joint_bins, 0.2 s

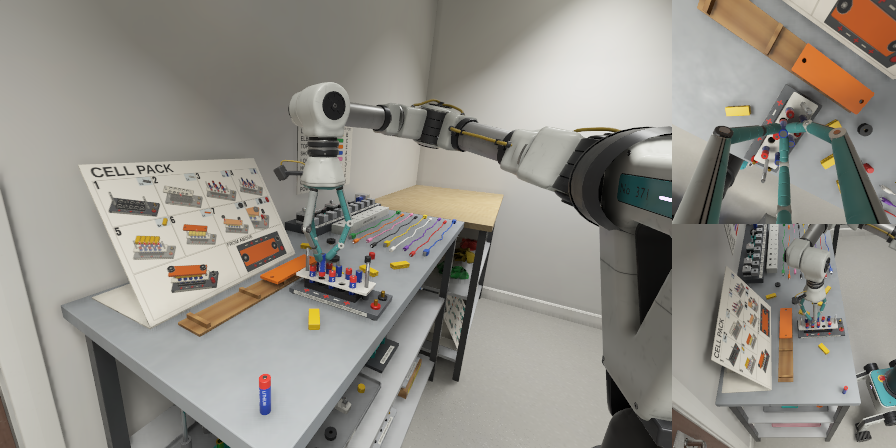R joints 114 44 -99 101 -77 92 -28, 512 -146 93, -2 -2 -100, -11 -99 2, 9, tips 0 -11 198, 9 5 199, -9 6 199. Torso joints 256. Base. Camera 278 393 325, 35 -90 -27, -93 -37 5

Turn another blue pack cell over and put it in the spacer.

127 128 127 128 127 127 128 0 128 128 128 128 128 128 128 128 128 128 128 128 128
